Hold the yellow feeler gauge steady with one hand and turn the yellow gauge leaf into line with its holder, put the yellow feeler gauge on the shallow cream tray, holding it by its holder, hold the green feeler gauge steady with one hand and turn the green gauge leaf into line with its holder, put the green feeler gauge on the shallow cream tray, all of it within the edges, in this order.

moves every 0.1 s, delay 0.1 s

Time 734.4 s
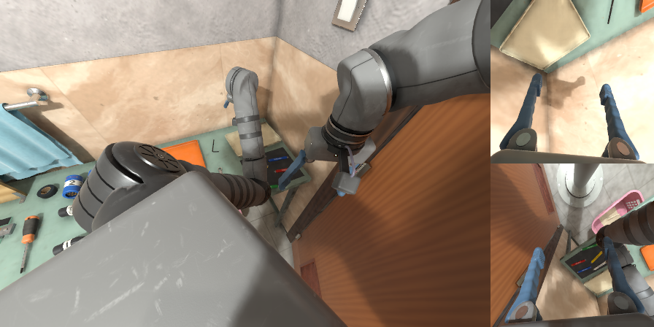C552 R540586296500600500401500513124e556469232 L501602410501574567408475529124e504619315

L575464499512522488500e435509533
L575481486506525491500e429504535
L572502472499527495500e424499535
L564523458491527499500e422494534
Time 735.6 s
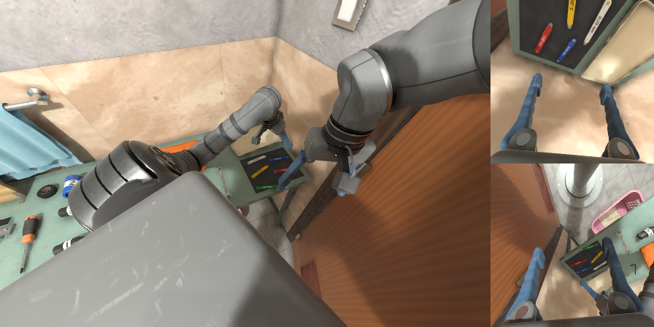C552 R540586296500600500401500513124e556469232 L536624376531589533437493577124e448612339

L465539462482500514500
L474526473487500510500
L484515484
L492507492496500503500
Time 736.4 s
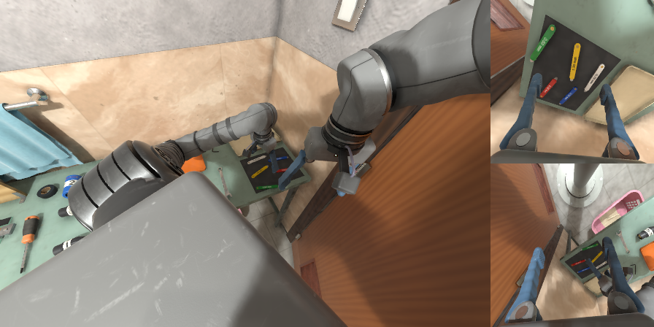C552 R540586296500600500401500513124e556469232 L523639361514598511438500578124e437604342

R487486522507511508460e526505499 L500513500500500500460
R482480532510516512460e537507499 L500519500500499500460
R480478535511518513500e539510499 L499522501
R479477536512518514460e538511500 L499522501
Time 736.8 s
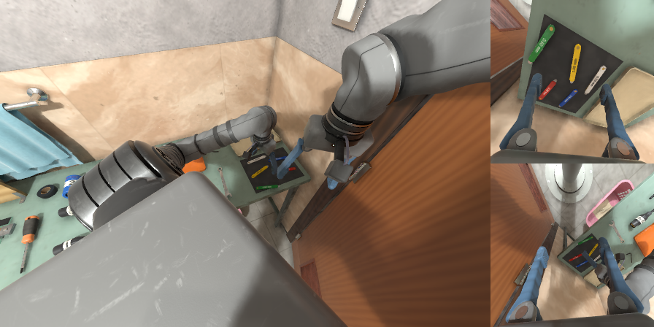C552 R536581304491599509404489526084e564471231 L523644361513598511437500578113e437608340

R479476537512518514460e530509500 L499522501500500500460
R479476537512518514460 L499522500500500500460
R479476538512519514475 L499521501500500500460
R480476537512519514500 L500518500500500500460
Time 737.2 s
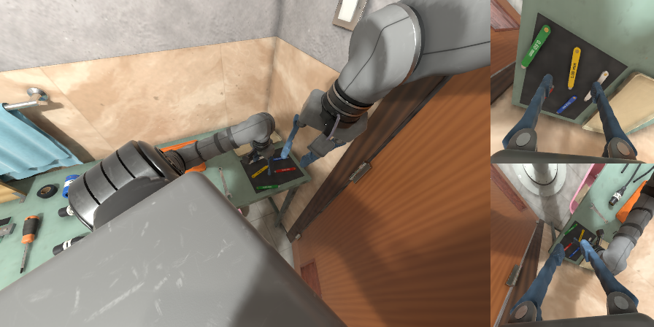C552 R531575313482596522412475539029e571473231 L523650362513599511437500578083e437611336

R479476537512519514500 L500515501500500500460
R478475537512519514500 L500512500500500500471
R480476537512518514500 L500510500
R480476537512518514500e485495500 L500507500
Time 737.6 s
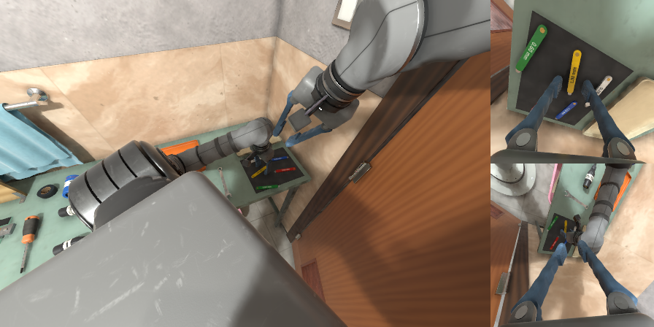C552 R525567325475589538426457552024e571473231 L523654362513599510437500578037e437613334

R480477535512517514500
R486482527509513510500
hold
hold
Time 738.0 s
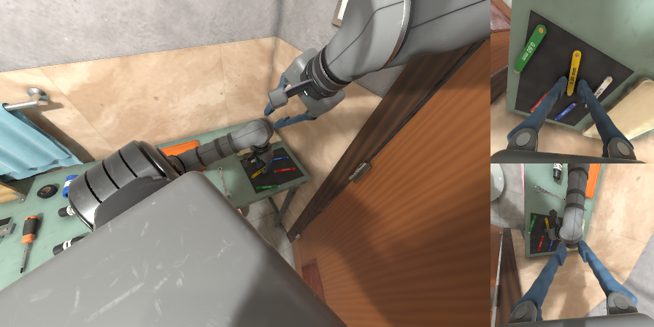C552 R519560336471580552442442558024e565471232 L523655362513599511437500578023e437614333

hold
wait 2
L500504499500500500490
L500504499500500500490
L500504499500500500490
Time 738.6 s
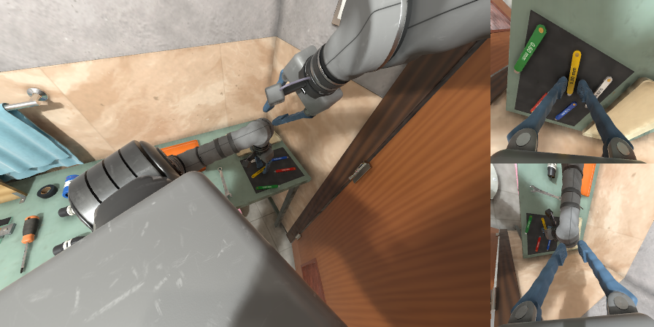C552 R519560336471580553443441557024e565471232 L523655362513599511437500578023e437614333

hold
L500503500500500500496
hold
L500503500500500500497
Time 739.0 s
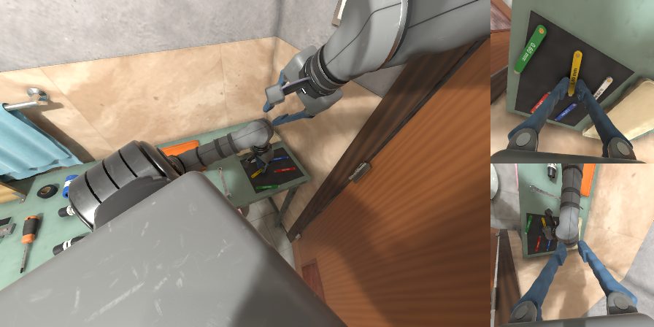C552 R519560336471580553443441557024e565471232 L523655362513599511437500578012e437614333

L500503500500500500497
L500503500500500500497
L500503500500500500497
L500503500500500500497
L500503500500500500497
L500503500500500500497
L500503500500500500497
L500503500500500500497
L500503500500500500497
L500503500500500500497
L500503500500500500497
L500503500500500500497
L500503500500500500497
L500503500500500500497
L500503500500500500497
Re504501500 L500503500500500500497
Re512505502 L500503500500500500497
Re520509504 L500503500500500500497
Re526512506 L500503500500500500497
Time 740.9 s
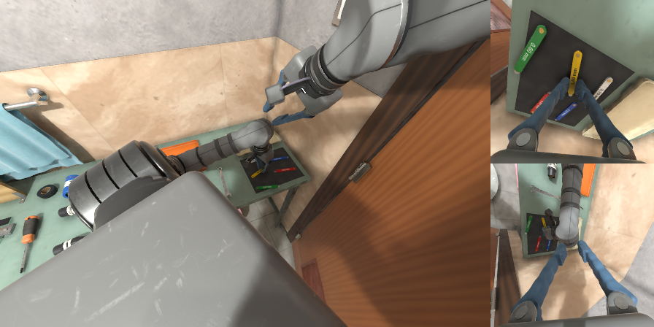C552 R519560336471580553443441557024e566471232 L523655362513599511437500578012e437614333

Re529515507 L500503500500500500497
Re531518508 L500503500500500500497
Re532521509 L500503500500500500497
L500500500500500500497
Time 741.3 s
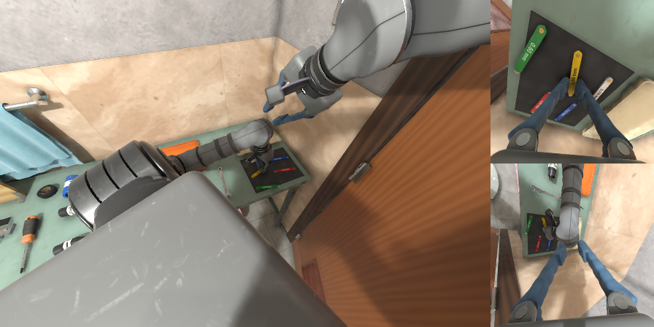C552 R519560336471580553443441557024e574475234 L523655362513599511437500578012e437614333

L500500500500500500497
L500500500500500500497
L500500500500500500497
L500500500500500500497
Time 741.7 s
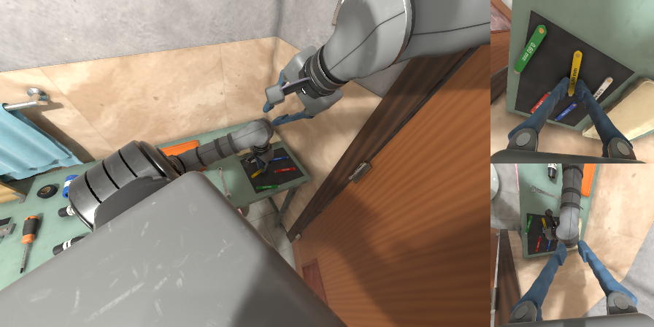C552 R519560336471580553443441558024e574475234 L523655362513599511437500578012e437614333

L500500500500500500497
Re495497499 L500500500500500500497
R500500500e487493497 L500500500500500500497
Re479489495 L500500500500500500497
Re475487494 L500500500500500500497
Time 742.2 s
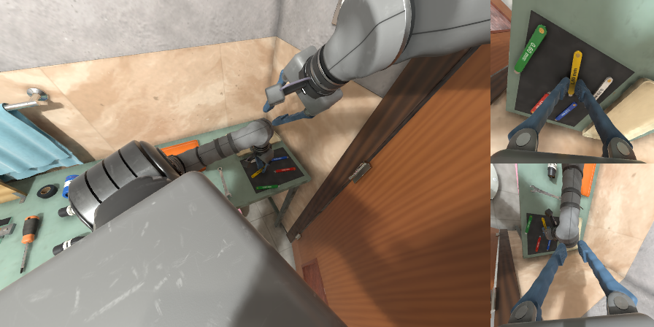C552 R519560336471580553443441557024e573475233 L523655362513599511437500578012e437614333

Re474488494 L500500500500500500497
Re474489494 L500500500500500500497
Re474490495 L500500500500500500497
R501500500e475491495 L500500500500500500497
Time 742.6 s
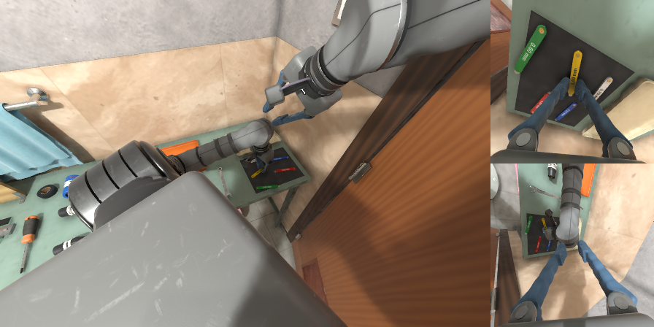C552 R519560336471580553443441558024e563470231 L523655362513599511437500578012e437614333

Re475492496
Re478494496
hold
hold
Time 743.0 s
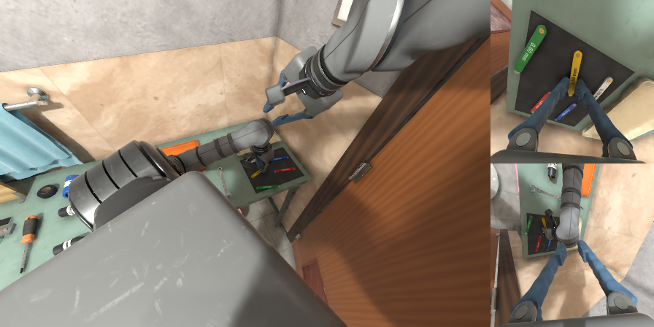C552 R519560336471580553443441557024e558468230 L523655362513599511437500578012e437614333

hold
hold
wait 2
L500487500
L500472499499500498500
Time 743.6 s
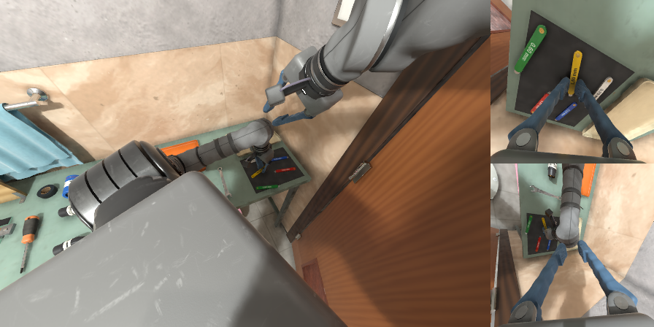C552 R519560336471580553443441557024e556468230 L523655362513599511437500578012e437614333

L501454497496501495500e492476521
L501443494491501491500e487471523
L502434491487502487500e483468522
L502430489485502484500e480467520
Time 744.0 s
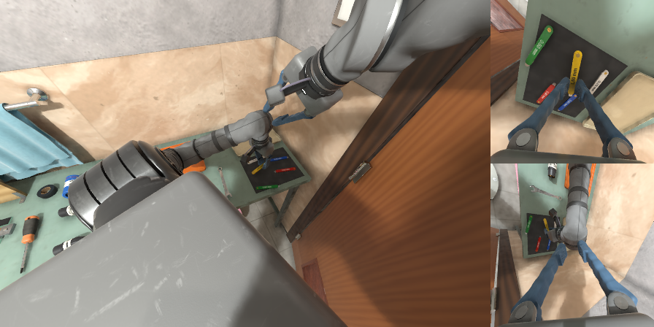C552 R519560336471580553443441557024e556468230 L523642361519598507437507578012e434606340

L502427488484502483500e480467517
L502426488484502482500e481469514
L502425487483502482500e483471512
L502425487483502482500e485474510
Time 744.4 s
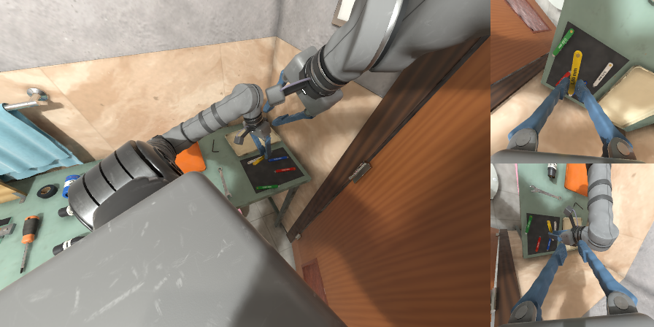C552 R519560336471580553443441557024e556468230 L523620357535593491442530576012e428596345

L502425487483502482500e488477509
L502425488483502482500e490480507
L502425488483502482500e493482507
L501425488483502482500e495484506
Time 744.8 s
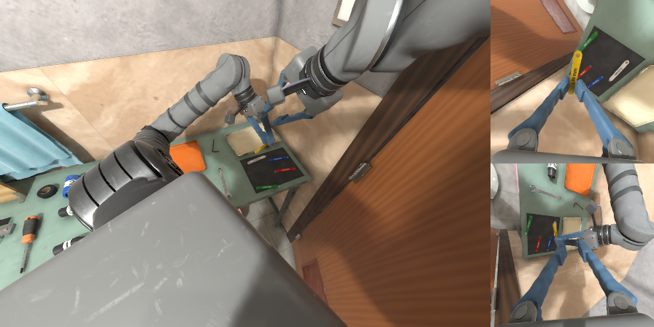C552 R519560336471580553443441557024e556468230 L524597353551582474451552570012e424589348

L501425488484502482500e498487506
L502427487484502482500e500489506
L504435486487502485500e503490507
L506445484489502488500e505491507
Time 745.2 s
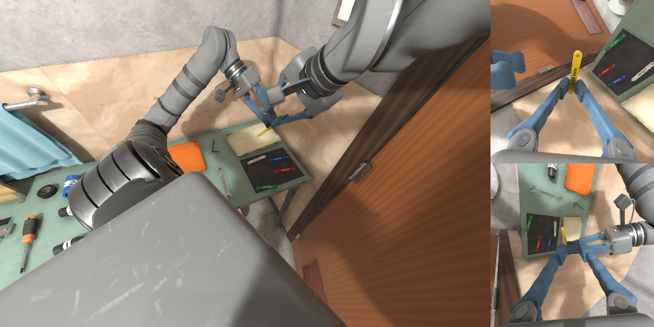C552 R519560336471580553443441557024e556468230 L524575349564566461463571560012e424585350

L508457483493501492500e507492507
L508467483495501494500
L508475485
L506481488498500498497
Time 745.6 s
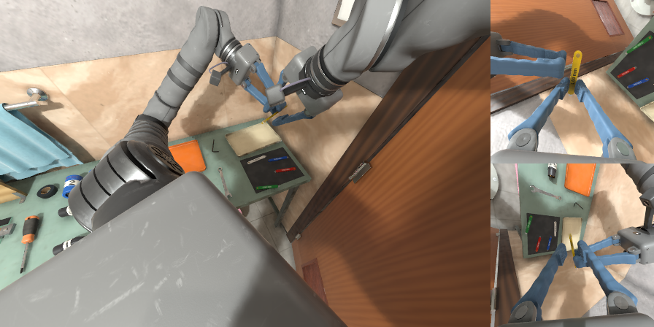C552 R519560336471580553443441557024e556468230 L526561344569557455471579554012e426582352

L504488492499500499497
L502493496500500500497
L501497499500500500497
hold
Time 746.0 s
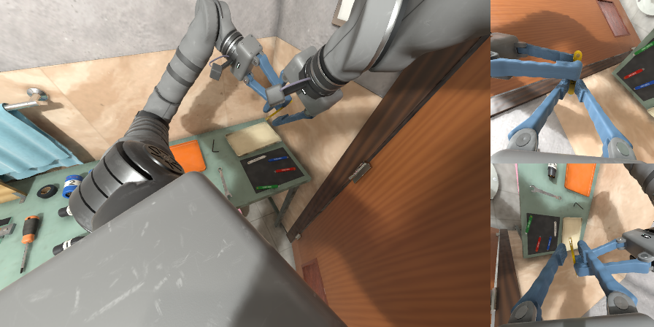C552 R519560336471580553443441557024e556468230 L528557342569556454471579554012e426580353

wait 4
R500500500500500500476
hold
hold
hold
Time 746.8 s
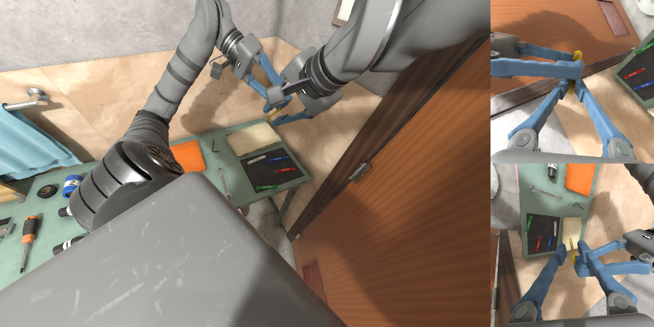C552 R519560336471580553443441557013e556468230 L528557342569556454471580553012e426580353

hold
L500500500
L500500500500500500497
L500500500500500500497
L500500500500500500497
L500500500500500500497
L500500500500500500497
L500500500500500500497
L500500500500500500497
L500500500500500500497
L500500500500500500497
L500500500500500500497
L500500500500500500497
L500500500500500500497
L500500500500500500497
L500500500500500500497
L500500500500500500512
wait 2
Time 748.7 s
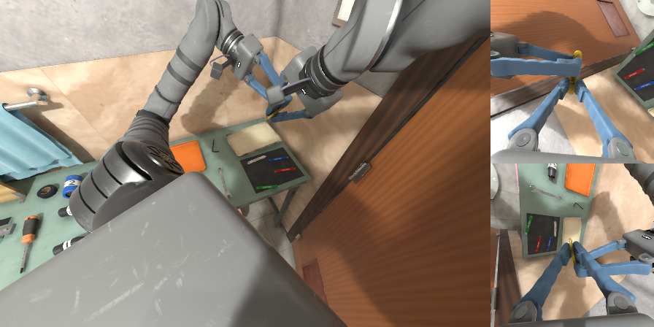C552 R519560336471580553443441557003e556468230 L528557342569556454471580553012e427580353

hold
hold
hold
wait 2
L505499504506498504500
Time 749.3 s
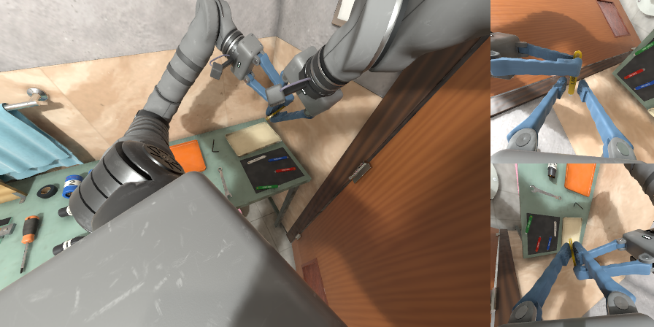C552 R519560336471580553443441557003e556468230 L528557342569556454471580553024e427580353

L510498509513497509500e509469515
L514496513519495513500e516457521
L515495516521495515500e524456523
L515495517521494515500e531458522
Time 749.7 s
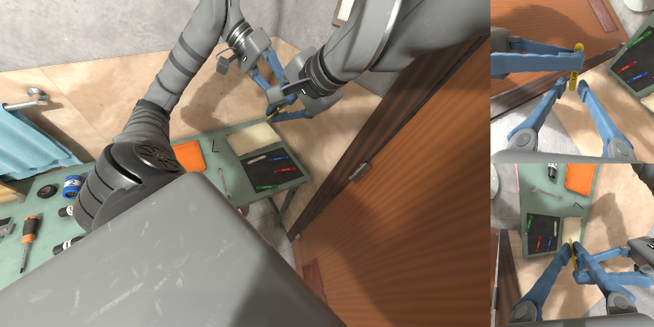C552 R519560336472580553443441558003e555468230 L531557345564569466461567564024e431570358

L515495517521494515500e534463519
L513497516516496511500
L509501514
L503506513
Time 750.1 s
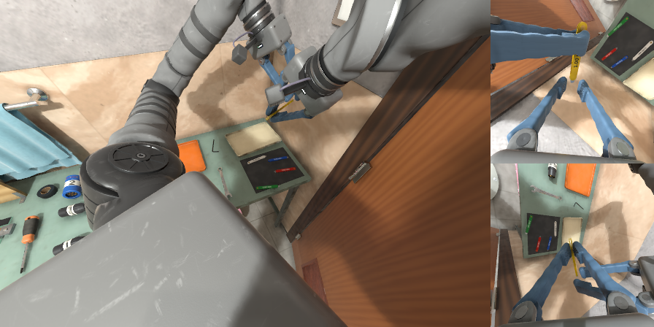C552 R519560336471580553443441558003e555468230 L536556350555582483451548572024e440560363

L498511511
L495515510
L491518509
L485523508
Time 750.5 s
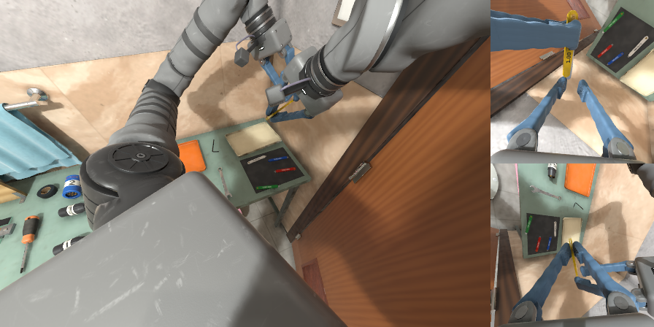C552 R519560336471580553443441557003e556468230 L535560353555582484450547573024e438562362

L478526505e467513486
L470529500e457511480
L464529495e449507475
L462527488e450507473
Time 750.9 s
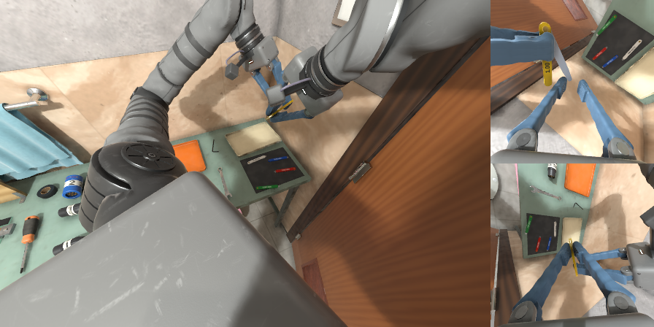C552 R519560336471579553443441557003e556468230 L527568354555582484450548573024e426566357

L461523483e458515473
L461519476e468524473
L461515472e475530474
L462508467e480527476
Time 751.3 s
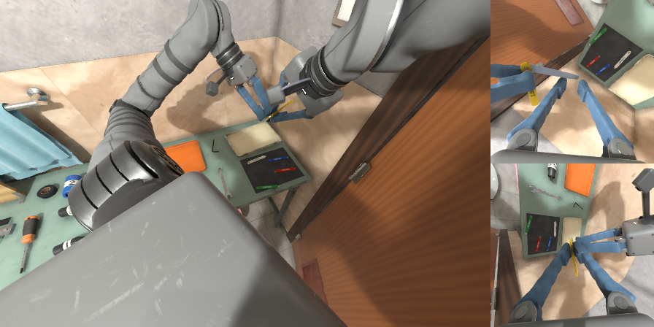C552 R519560336471580553443441557003e556468230 L515574348556582484451548573024e414573349

L465502464
L470494461
L476489461
L484485465
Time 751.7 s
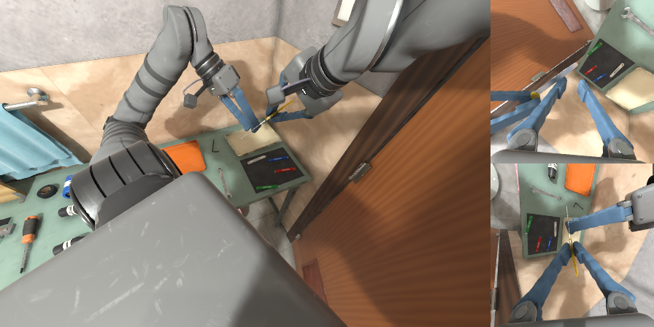C552 R519560336471580553443441557003e556468230 L505573337556582485451547573024e409578343

L490484470499500501500
L495486478
L497489486
L495490499
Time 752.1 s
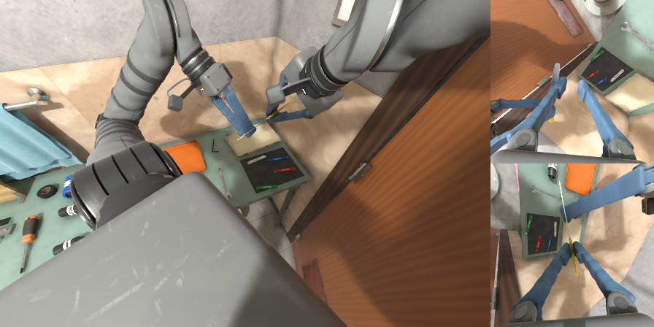C552 R519560336471580553443441557003e556468230 L503569329555582485450547573024e407574344

L493488510
L496482523
L504475533499500499500
L518472535495501496500e504471512
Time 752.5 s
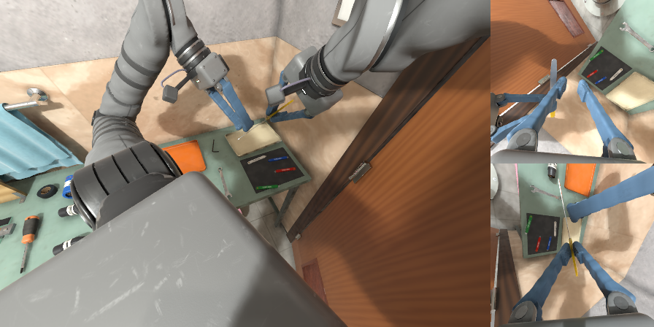C552 R519560336471580553443441557003e556468230 L502564334555582484450548572024e406570345

L530472534490502491500
L538476528485503487500
L540480523482503484500e511496509
L542483518481503483500e513504509
